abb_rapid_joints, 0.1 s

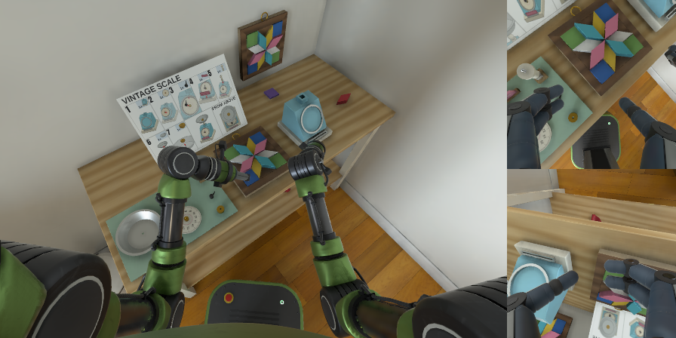R joints -17 1 108 -39 -63 -115, 593 -140 891, 42 7 -91, -73 62 -29, 33, tips 0 -26 130, 12 25 131, -12 25 131. L joints -4 -6 131 46 -98 96, 464 104 961, 40 -12 -91, -13 -99 7, 80, tips 0 49 145, 12 -48 146, -12 -48 147. Torso joints 630. Base. Camera 101 5 1621, 51 4 -86, 7 -100 0
T_ROB_R: MoveAbsJ [-16.8,1.2,107.6,-39.2,-62.9,-114.9], vmax, fine, tool0;
T_ROB_R: g_MoveTo 33.1;
T_ROB_R: Set_thumb [0.0,-25.6,129.5];
T_ROB_R: Set_index [11.5,24.6,130.9];
T_ROB_R: Set_middle [-11.5,24.6,130.8];
T_ROB_L: MoveAbsJ [-3.7,-5.9,130.6,46.0,-98.4,96.2], vmax, fine, tool0;
T_ROB_L: g_MoveTo 80.2;
T_ROB_L: Set_thumb [0.0,49.3,145.5];
T_ROB_L: Set_index [11.5,-48.1,146.3];
T_ROB_L: Set_middle [-11.5,-48.0,146.7];
Set_torso [630.4];
Set_base [0.0,0.0,0.0];

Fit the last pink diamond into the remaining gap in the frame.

T_ROB_R: MoveAbsJ [-17.0,1.0,111.5,-38.2,-65.8,-117.3], vmax, fine, tool0;
T_ROB_R: g_MoveTo 43.0;
T_ROB_R: Set_thumb [0.0,-33.6,133.0];
T_ROB_R: Set_index [11.5,32.6,134.4];
T_ROB_R: Set_middle [-11.5,32.6,134.3];
T_ROB_L: Set_thumb [0.0,48.7,145.7];
T_ROB_L: Set_index [11.5,-48.0,146.4];
T_ROB_L: Set_middle [-11.5,-47.8,146.6];
Set_base [0.1,-0.1,0.0];
